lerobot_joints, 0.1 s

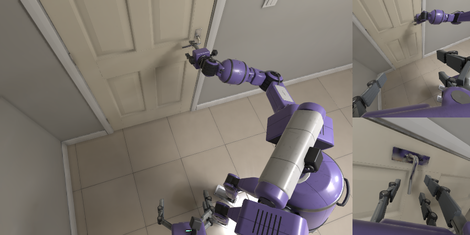R joints 40 67 -5 105 6 -80 -20, 671 -540 1037, 65 -65 -41, -29 29 -91, 60. L joints -8 78 73 134 -49 71 -16, 363 234 1236, 41 -71 -58, -86 -51 2, 128. Torso joints 438. Camera 388 316 1988, 16 -40 -90, -89 -45 5
{"right_j1.pos": 39.7, "right_j2.pos": 66.8, "right_j3.pos": -5.2, "right_j4.pos": 105.5, "right_j5.pos": 6.1, "right_j6.pos": -80.3, "right_j7.pos": -19.6, "right_grip.pos": 47, "left_j1.pos": -8.2, "left_j2.pos": 78.1, "left_j3.pos": 73.3, "left_j4.pos": 134.4, "left_j5.pos": -49.4, "left_j6.pos": 71.1, "left_j7.pos": -16.3, "left_grip.pos": 100, "t1.pos": 438.4}

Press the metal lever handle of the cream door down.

{"right_j1.pos": 41.3, "right_j2.pos": 66.0, "right_j3.pos": -6.3, "right_j4.pos": 99.5, "right_j5.pos": 5.4, "right_j6.pos": -75.3, "right_j7.pos": -20.3, "right_grip.pos": 41, "left_j1.pos": -8.2, "left_j2.pos": 78.1, "left_j3.pos": 73.3, "left_j4.pos": 134.4, "left_j5.pos": -49.4, "left_j6.pos": 71.1, "left_j7.pos": -16.4, "left_grip.pos": 100, "t1.pos": 438.4}
